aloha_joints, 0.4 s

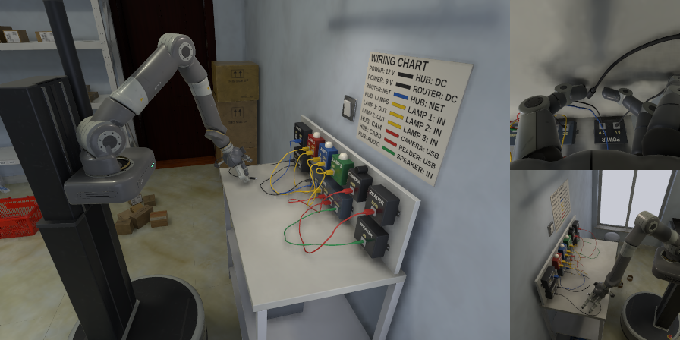R joints -43 46 6 113 -106 27 44, 521 373 12, 50 5 -86, -2 100 5, 23, tips 0 -25 160, 30 123 159, 0 22 160, -30 125 157. Torso joints 780. Camera 507 -860 671, 4 89 -45, 100 -4 -1
[-0.753, 0.809, 0.099, 1.975, -1.846, 0.472, 0.764, 0.15, 0.000, -0.025, 0.160, 0.030, 0.123, 0.159, 0.000, 0.022, 0.160, -0.030, 0.125, 0.157, 0.780]

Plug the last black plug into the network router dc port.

[-0.761, 0.843, 0.096, 1.908, -1.693, 0.525, 0.674, 0.15, 0.000, -0.024, 0.158, 0.030, 0.124, 0.158, 0.000, 0.022, 0.160, -0.030, 0.124, 0.156, 0.780]
